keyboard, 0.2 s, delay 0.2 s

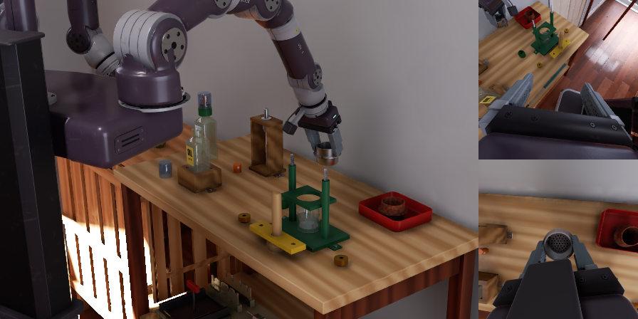R 195 675 1836, 27 90 34, 77 1 -63, 53. L -206 527 1673, 64 73 -23, -40 7 -91, 94. Base. Camera 813, -1 36 93, 100 3 0

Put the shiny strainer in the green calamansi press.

R> a8 r32 s26 e1 x10
